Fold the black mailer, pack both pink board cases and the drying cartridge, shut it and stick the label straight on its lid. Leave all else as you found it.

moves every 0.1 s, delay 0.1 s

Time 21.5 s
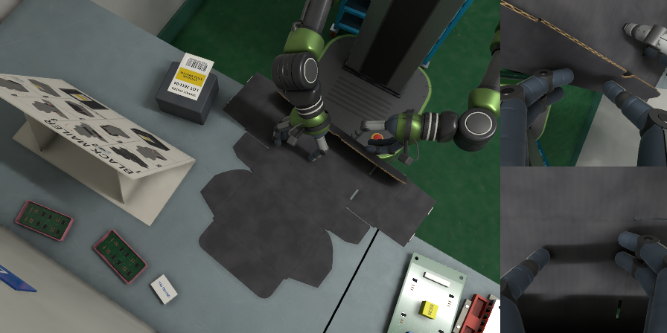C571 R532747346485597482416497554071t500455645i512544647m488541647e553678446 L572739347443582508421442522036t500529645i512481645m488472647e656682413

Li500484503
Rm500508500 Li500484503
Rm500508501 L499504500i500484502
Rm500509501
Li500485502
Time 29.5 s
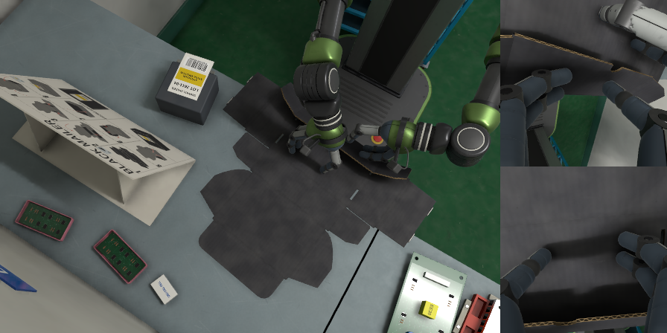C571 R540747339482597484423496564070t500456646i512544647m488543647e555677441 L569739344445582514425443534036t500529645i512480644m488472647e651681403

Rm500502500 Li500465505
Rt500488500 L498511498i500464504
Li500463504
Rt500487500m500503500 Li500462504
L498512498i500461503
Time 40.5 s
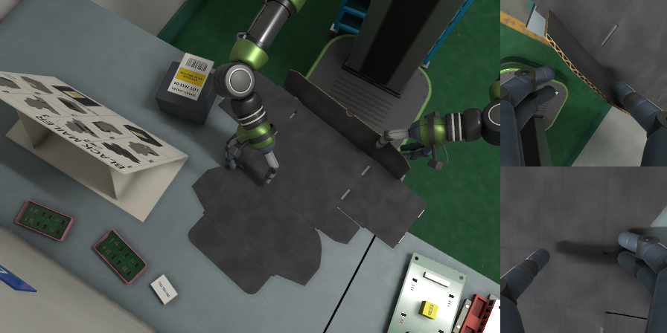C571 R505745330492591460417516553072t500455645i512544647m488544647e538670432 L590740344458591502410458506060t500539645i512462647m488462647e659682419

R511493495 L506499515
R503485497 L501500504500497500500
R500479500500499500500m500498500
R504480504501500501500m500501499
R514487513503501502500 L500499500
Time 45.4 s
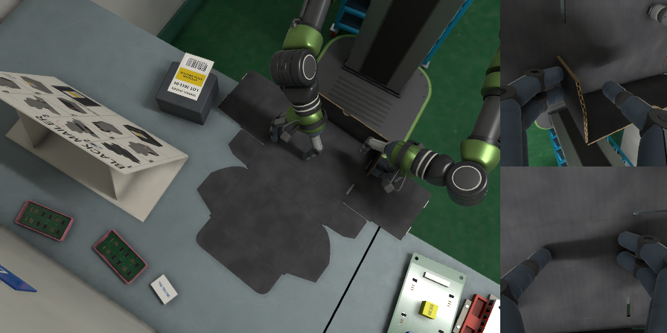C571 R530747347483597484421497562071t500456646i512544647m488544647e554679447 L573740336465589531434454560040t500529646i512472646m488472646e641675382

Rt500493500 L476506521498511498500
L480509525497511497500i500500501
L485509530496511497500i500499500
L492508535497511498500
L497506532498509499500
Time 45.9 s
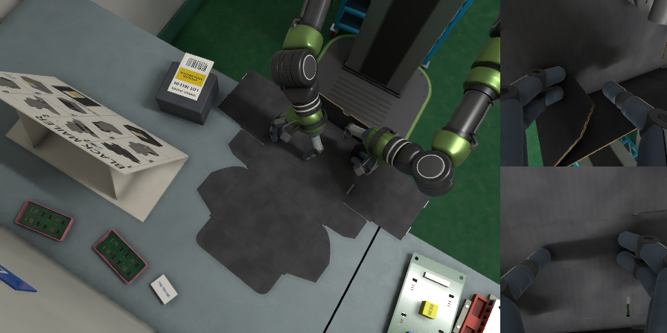C571 R530747347483597484422496562071t500455645i512544647m488543647e554679447 L565742345473591532442458570040t500529646i512473647m488471647e637675383

Rt500493501 L500504522m500502500
Rm500501500 L500500502500500500500
L502498481502494501500
L505494468504490503500
Rt500493500 L510491464506487505500
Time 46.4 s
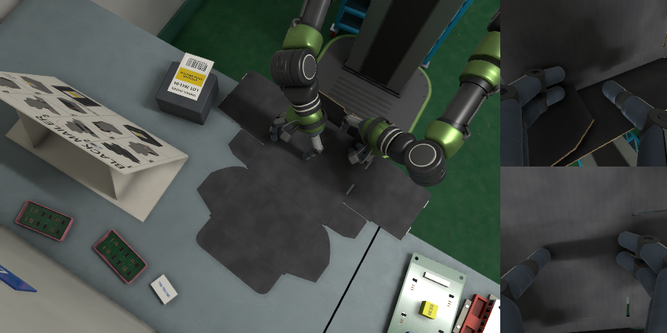C571 R530747347483597484421497562071t500455646i512544647m488543647e554679447 L565743347473591532443458570039t500529646i512472646m488473647e637675384

Rm500502500 L517488466506487507500
L523486470506486508500
L525485477505486509500m500499500
Rt500492501 L524487485503487508500
L522487494501486507500
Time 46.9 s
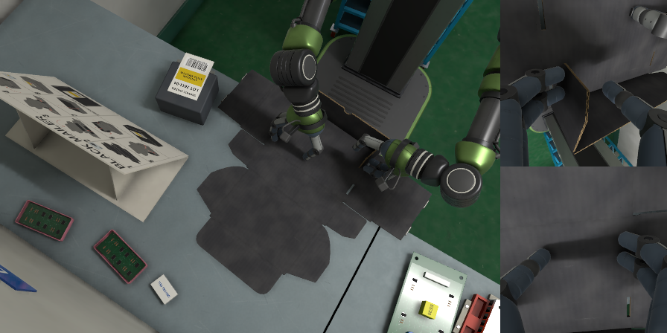C571 R530747347483597484421497562071t500455645i512544647m488544646e554679447 L572738336458585533437447556039t500529646i512472646m488472647e641675382

L522486504500484506500
L522486513500482506500
Rm500502501 L521486519500481505500
L521489524500480505500
L521493529500479504500
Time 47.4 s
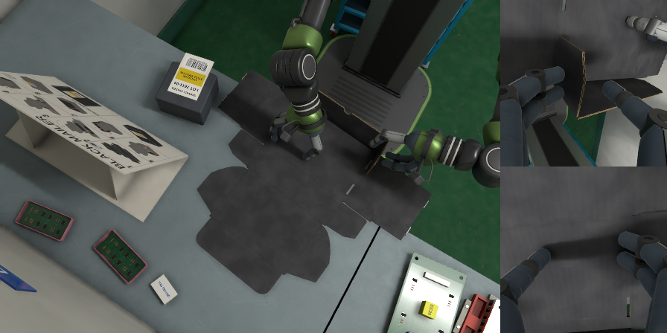C571 R530747347483597484421497562071t500455646i512544647m488543647e554679447 L581732339445581522430441541040t500529646i512472646m488472647e650680397

L519497532501480503500
Rt500491500 L516499530501483502500
Rm500503500 L507499525500487501500
L496500521500492500500
L486500517500495500500
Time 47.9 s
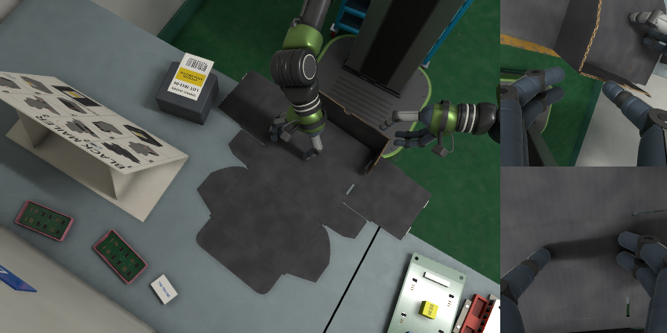C571 R530747347483597484422497562071t500455646i512544647m488543647e554679447 L587731350439579507424439522040t500529646i512472646m488472647e659682421

L481500513
L480500505
L481501492501501500500
L487494487501502500500
L498480491
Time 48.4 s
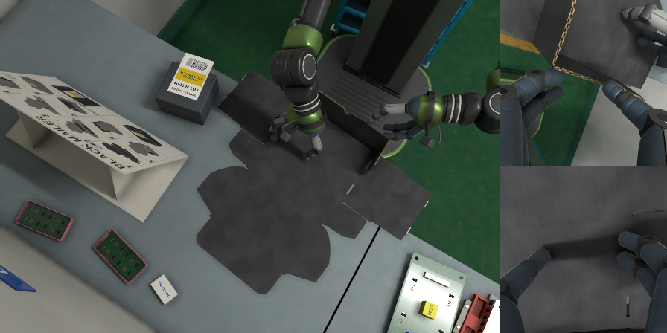C571 R530747347483597484422497562072t500455646i512544647m488544647e554679447 L580731352439579506423439520040t500529646i512472646m488472647e661681424

L505473495500503499500
Rm500503500 L506476494500504499500
L504486487500508498500
L501495476500512496500
L499501467500517494500
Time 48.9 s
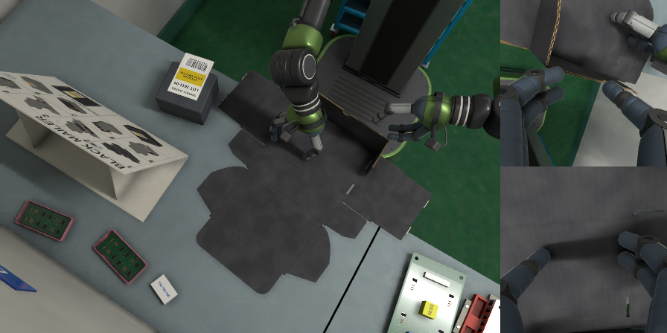C571 R530747347483597484422497562072t500455645i512544647m488544646e554679447 L581723349441580510424440525040t500529646i512472646m488472647e659682420

L499503461500519493500
L499504459500521492500
L498504457500521492500
R501505501 L495506455499518492500
R500498501t500491500 L491509452497513492500
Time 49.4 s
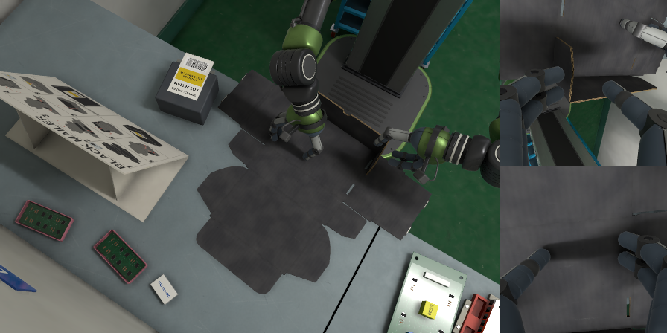C571 R530747347483597484422497562072t500455645i512544647m488545646e554679447 L580724333453585525428447545040t500529646i512472646m488472647e650680395

R503494502 L487514450494507492500
R508492504m500499500 L482518448491501493500
R517492509500500501500t500501500m500498500 L480520447490497494500
R527495516499500499500t500506500 L479520446489495494500
R528499517t500507500 L480520450489494494500
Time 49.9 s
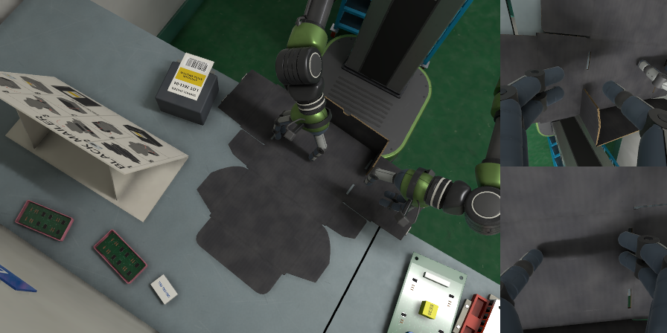C571 R534745349482597485422495562078t500449646i512544647m488545647e556680451 L574732310464591519426460554040t500529646i512472646m488472647e638669368

R522503513t500506500 L483519459489493495500
R512507507 L486521471489492496500
R505512503 L490523482488490498500
R502512502 L493521491489491499500
hold
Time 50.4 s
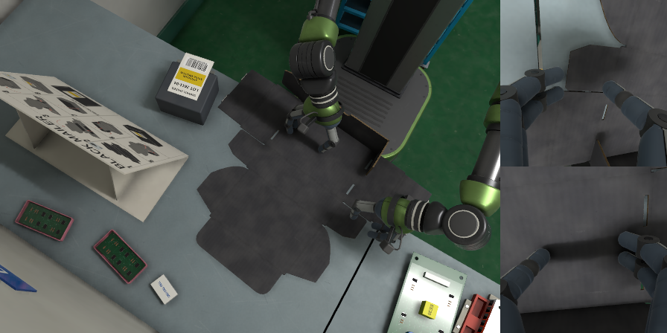C571 R540747352483597484422497562071t500456645i512544647m488545647e558681455 L568740297468595503419471551040t500529646i512472646m488472647e633663361

R500508502m500499500 L498506499496497500500
Rt500499500
hold
Rm500498501
Rt500498501 L500501501
L499507500499499499500
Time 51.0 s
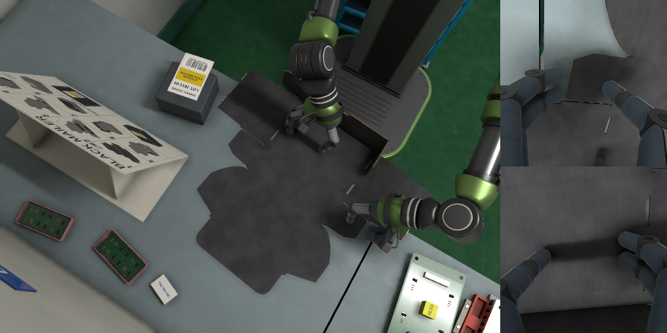C571 R540747352484597484422497562071t500456645i512544647m488545646e558680455 L567743296468595497417474549040t500529646i512472646m488472647e633664363

Rm500497501 L497514500498498498500
L493512503498498498500
Rt500497501m500497501 L490506507
L490501509500500500500
L491500509502502501500
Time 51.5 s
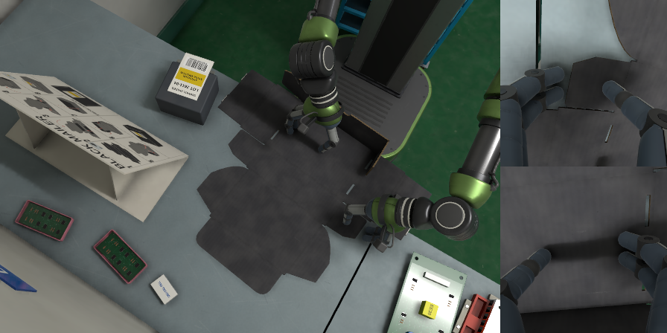C571 R540747352484597484421497562071t500456645i512544647m488545646e558680455 L566746297470595494415476548040t500529646i512472646m488471646e632664363

L494499506
Rm500496501 L497497503502502502500m500502501
Rt500497500 L499496502503502502500m500504500
Rt500496500 L500493502504502502500
L499489502504503502500m500507499
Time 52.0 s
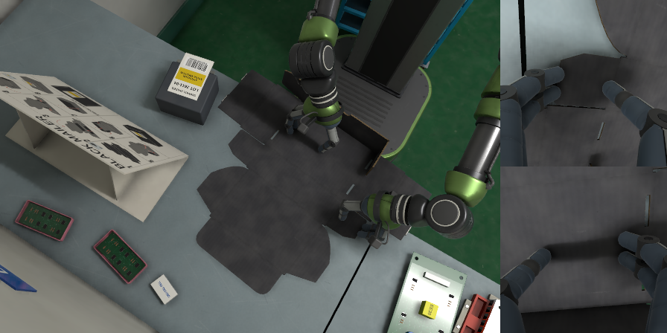C571 R540747352484597484421497562071t500456646i512544647m488545647e558680455 L564745299469595497417474549042t500529646i512472646m488468647e631663363

L499486503505503502500
L497483503505504501500m500509499
L495481505505504500500m500510498
Rm500496501 L492480507505505499500m500511498
L490480509505505499500
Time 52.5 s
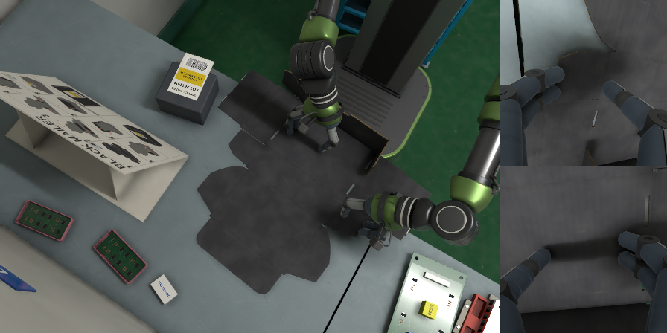C571 R540747352483597484422497562071t500456645i512544647m488545647e558680455 L563740299467594504420470551042t500529646i512472646m488467648e631661360

Rt500496501m500495501 L485480513506506498500m500512497
Rt500495501 L484481514506506498500m500514497
L496487505
L511496493501501500500m500515497
Rt500495500 L520505486499498501500
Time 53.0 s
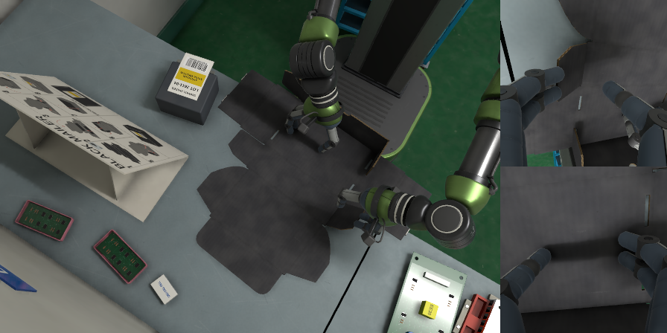C571 R540747352483597484422497562071t500456646i512544647m488545647e558680455 L560732302471595512423469555040t500529646i512472646m488472646e628659359

L520509484496496502500m500499500
Rm500496500 L517517487494494501500m500493502
L512525491492492501500m500491502
L507531495490491500500
L502533499490490499500
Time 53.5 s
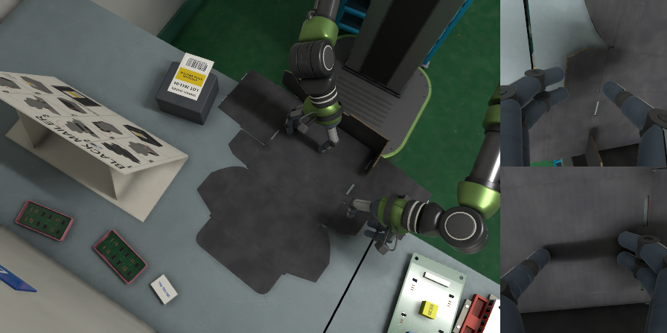C571 R539747352483597484422497562072t500455646i512544647m488544647e558680455 L566736297469595506420470552038t500529646i512472646m488475646e631660359

L499524501492493499500
hold
hold
hold
Rm500496501 L500501500
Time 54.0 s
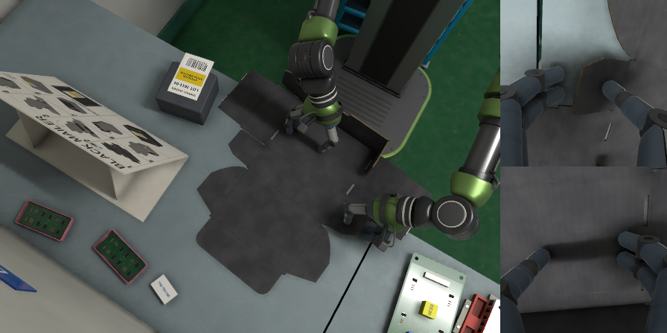C571 R539747352484597484422497562072t500455646i512544647m488544646e558680455 L567745296469595494416476548040t500529646i512472646m488473646e633664364

hold
hold
hold
L492501506501501500500
Rt500496500 L485501512503502501500
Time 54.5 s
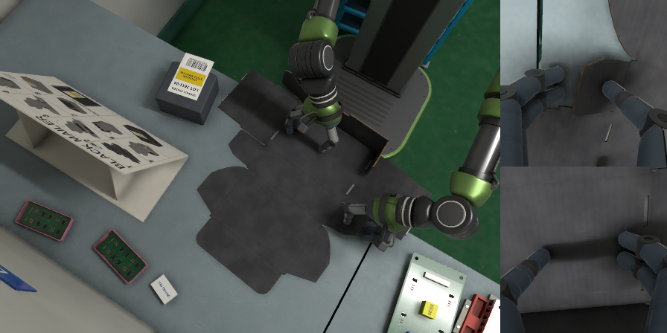C571 R539747352483597484422497562072t500455645i512544647m488544647e558680455 L567746296469595494416476548040t500529646i512472646m488473646e633664364

L483496514504503501500
L486488512505504501500
L489479510506506501500
L489474510507507501500
L485474512508507500500
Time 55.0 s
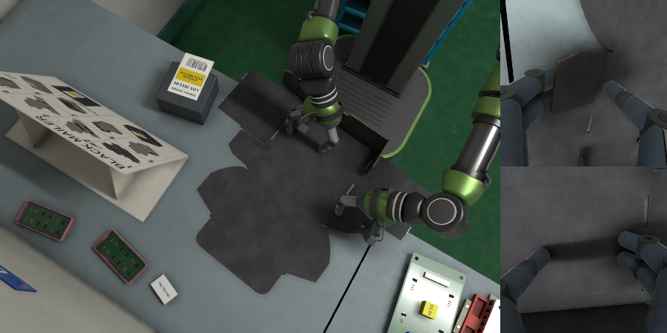C571 R539747352483597484422497562072t500455645i512544647m488544647e558680455 L561742301468595502418472551040t500529646i512472646m488472646e630663363

L480477516508507499500
L475482519507506499500
L473488522505505499500m500501500
L472495523
L473503522500500500500
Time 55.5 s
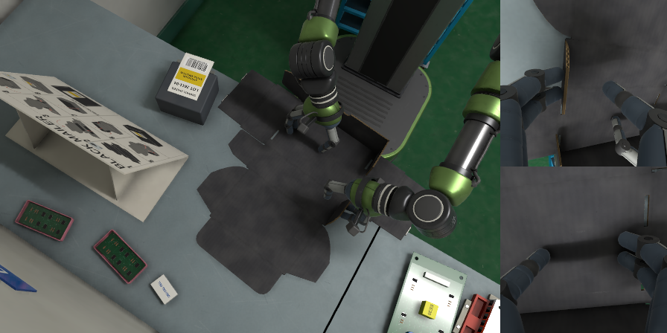C571 R539747352483597484422497562072t500455645i512544647m488544647e558680455 L552734308470594513423468555041t500529646i512472646m488471647e625660361

L475511520498498501500m500502500
L478517518496496502500
L482524515494494502500m500503500
L485528512494493503500
Rt500496501 L491523508495494502500
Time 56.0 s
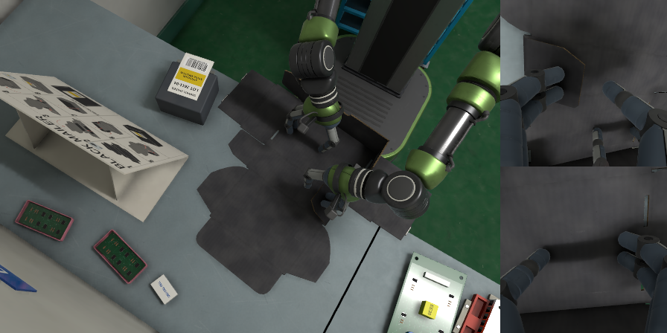C571 R539747352483597484422497562072t500455645i512544647m488544647e558680455 L542740315468594508421469553040t500529646i512472646m488472647e622662366

hold
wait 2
Rm500496500
Lm500499501
Rt500496500 L502497500501502500500t500495500i500505500m500504501
L507486497504504498500
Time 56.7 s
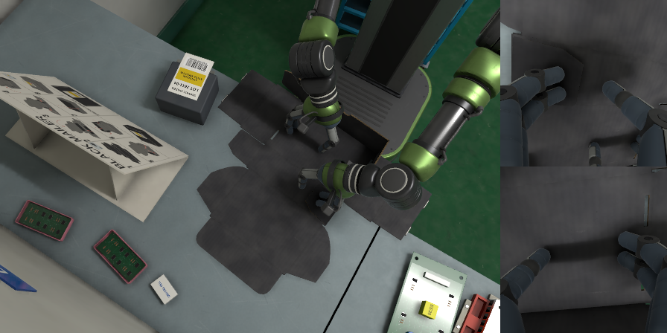C571 R539747352484597484421497562072t500455646i512544647m488544647e558680454 L541743316467594503419470551039t500529646i512472646m488474646e622664369

L512478493504507495500t500495500
L517476489502509490500t500495500i500504500m500505500
Rm500497501 L520481487500509486500t500496500i500504500
L522486485498508482500t500499500i500501500m500501500
L524491483497505479500t500494498i500504499m500505499
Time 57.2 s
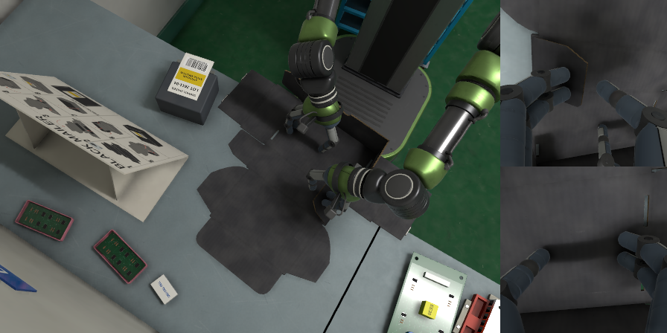C571 R539747352484597484422497562072t500455645i512544647m488544646e558680455 L546737313478597508422477558025t500521646i512479646m488480647e621660364

L526495481497503477500t500493498i500505499m500505499
L522498484497501480500t500493498m500506499
Rt500497501 L514498490t500503501i500500501m500498501
L507499496
hold
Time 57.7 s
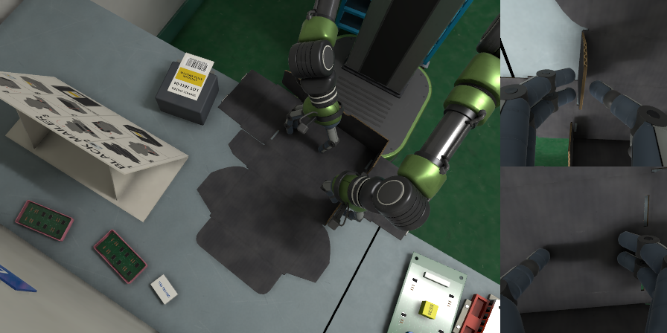C571 R539747352484597484422497562072t500455645i512544647m488544646e558680455 L555735307502600505421499561014t500515644i512483646m488485646e617655360

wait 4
Rt500496500
L501500500
hold
hold
L501500501t500496500i500505500m500506500
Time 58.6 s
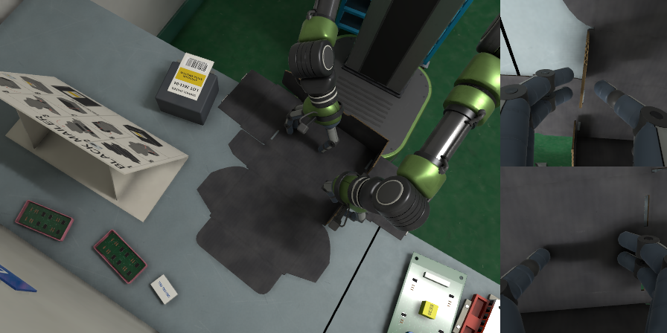C571 R539747352484597484422497562072t500455646i512544647m488544646e558680455 L556735307504600505421500561022t500520645i512481647m488481647e617655360

hold
L501501501t500495500i500505500m500506500
Lt500495500i500505500m500506499
L501501501499500501500t500496500i500505500m500506500
L501501501t500495500i500505500m500506500
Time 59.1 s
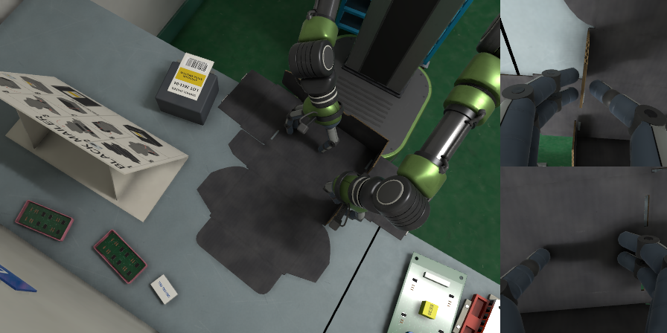C571 R539747352484597484422497562072t500455646i512544647m488544646e558680455 L556735307504600505421500561007t500513645i512488647m488490647e617655360

L501502501t500495500i500506500m500505500
L501502501499500501500t500495500i500506500m500505500
L503501504494500505500t500499500i500501500m500502500
L506500508488500509500t500489495i500508496m500510495
L509499512483500513500t500478487i500517490m500519489
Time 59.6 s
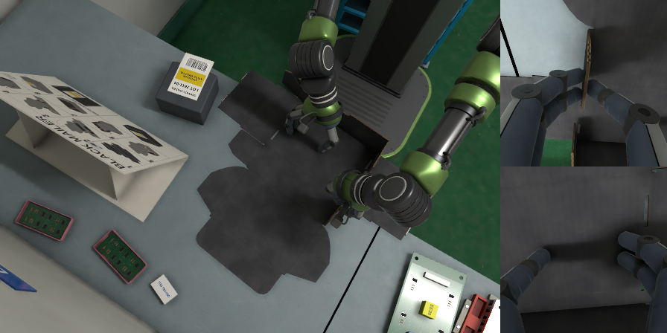C571 R539747352484597484422497562072t500455646i512544647m488544646e558680455 L556735308501600501421500561000t500510646i512493647m488493648e619657362

L511499514481500514500t500471480i500523486m500525485
Rm500497501 L512499515481500515500t500472481i500522487
Rt500497500 L512501515481500515500t500473482
L512502515481500515500t500473483
L512504516481500515500
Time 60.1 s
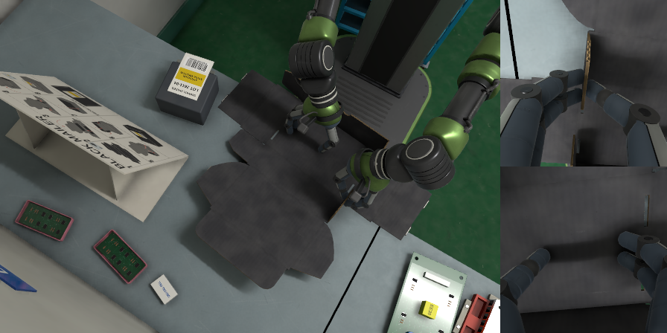C571 R539747352484597484422497562072t500455645i512544647m488544646e558680455 L559735312481595475421500561000t500508644i512494646m488494646e633674382

L512506516481500515500
R500506501 L512508516481501515500
R500498500500499500500 L512510515481500515500
R499488500500498500500 L511512515481500515500
R493483500500494500500t500497500m500497501 L511514514481500515500
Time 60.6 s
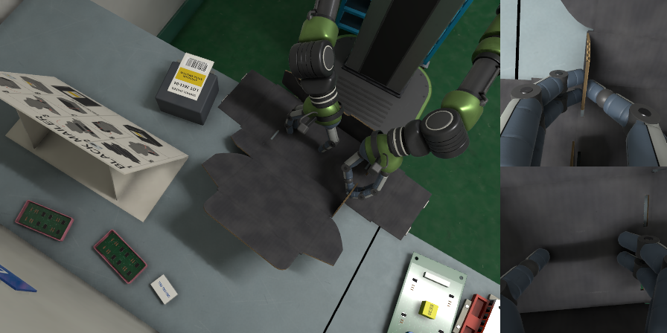C571 R539747352483597484421497562073t500453645i512544647m488543647e558680454 L563736316462579451421500561000t500508644i512494646m488494646e647681400

R484480502500490501500t500501500m500501500 L511515514482500514500
R474483504501484501500t500502500 L509514510487500510500
R467486506502480501500t500503500 L506511506
R463487507502477501500
R462487507502476501500m500501499
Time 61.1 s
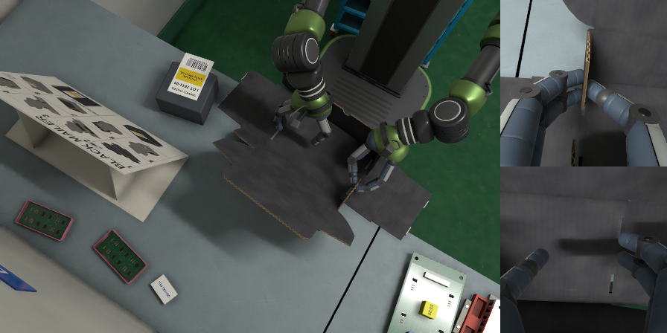C571 R530739354486597482410495543072t500455645i512544647m488543647e554679451 L566738320452561437421500561000t500508644i512494645m488494646e655682411

R462486507502475501500
R462485507502475501500
R462485507502475501500
R462486508502476501500
R462486508502476501500
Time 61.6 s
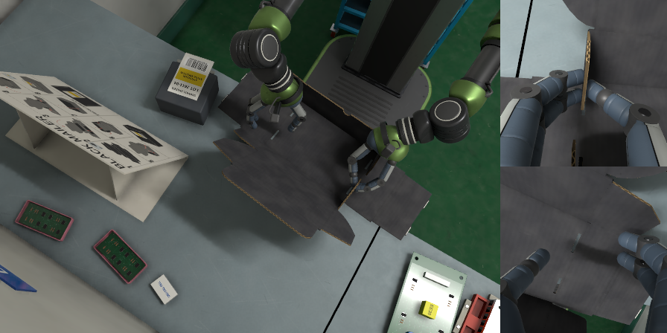C571 R516734356491598480401493512072t500455645i512544647m488544646e548677445 L566738320451561437421500561000t500508644i512494645m488494646e655682412

R464487507502477501500
R474490505502483501500
hold
hold
hold
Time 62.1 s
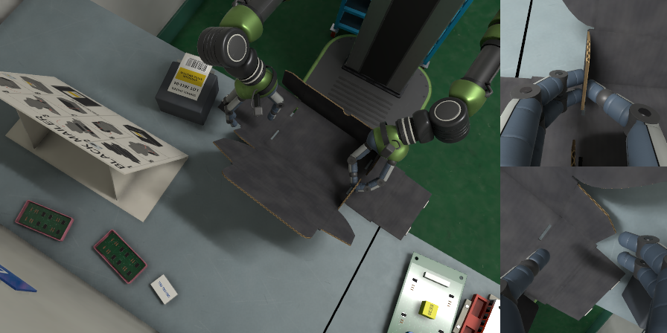C571 R505730358495598480401492488072t500455645i512544647m488544646e540673438 L565738320451561437421501561000t500508644i512494645m488494646e655682412

hold
R491508492505500497500t500504500i500496500m500496500
R483515485509500494500t500505500i500495500m500495500
R479520481509500494500t500505500i500495500m500495500
R483521483506500496500t500505500i500495500m500495500
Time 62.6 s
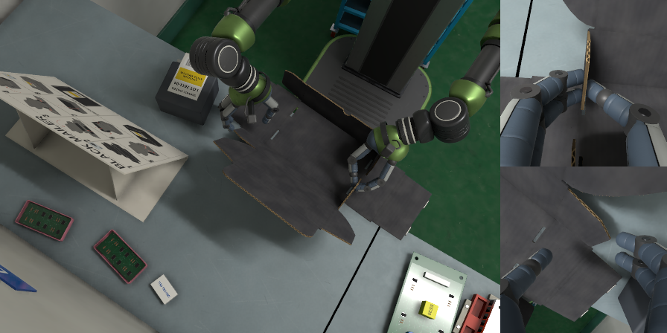C571 R502733356498599486401497487065t500458645i512541647m488540646e536670433 L566738320451561437421501561000t500508644i512494645m488494646e655682412

R490520487503500498500t500504500i500497500m500497500
R498518492t500514498i500489499m500489499
R508515494501500499500t500505500i500496500m500496500
R516513496500500498500t500498500i500501500m500501500 Li500522489m500525486
R515509497m500504501
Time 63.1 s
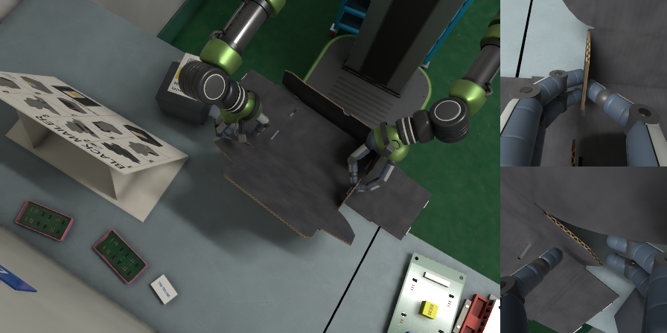C571 R500741351502600490401500487047t500469645i512532646m488532646e528661422 L566738320451561437421501561000t500508644i512494645m488494646e655682412

Ri500503500
Rm500501500
hold
hold
R507492505501507498500t500504500i500496500m500496500
R513485509501515496500t500512500i500488500m500488500
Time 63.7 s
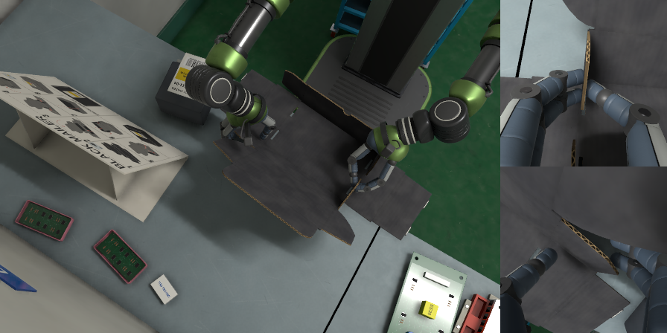C571 R503743351503599490401502487056t500463645i512536646m488536647e529661422 L566738320451561437421501561000t500507644i512494645m488494646e655682412

R516481512502521494500i500488500m500488500
R515481510501523494500t500511500i500489500m500496500
R514483506501523494500t500504499i500498499m500497499
R515486503500524494500t500512495i500492497m500489496
R517488500500524494500t500521490i500485494m500480493
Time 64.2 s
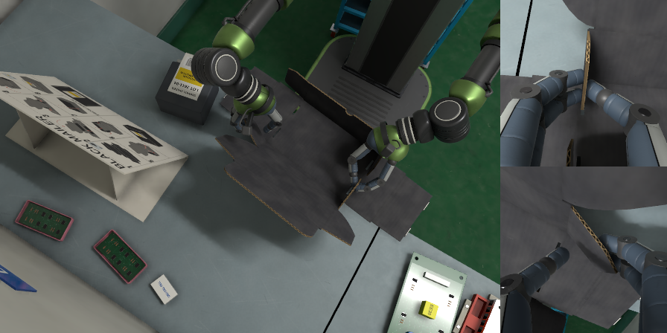C571 R509735354508599490402509519029t500478644i512523646m488527646e536670433 L566738320451561437421501561000t500507644i512494645m488494646e655682412

R519489498498524494500t500522489i500483494m500479493
R520491495497523494500t500520491i500482494m500479493
R522493493496523494500t500484509i500510505m500508505
R525497489495521495500t500480510i500513506m500512506
R528501485493519497500t500477509i500514505m500514506
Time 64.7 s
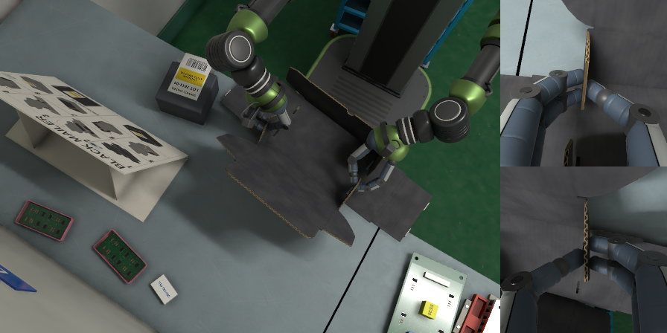C571 R516732352511598485413517547008t500489641i512515645m488514644e541674440 L566738320451560437421500561000t500507644i512494646m488494646e655682412

R527506481493515498500t500491503i500508503m500509503
R523510477492511500500t500499500i500503501m500501500 Lt500474484m500526485
R516515473492508500500t500503499i500499500m500497499
R510517472492506500500t500503499i500497499
R505514479494504500500i500495498
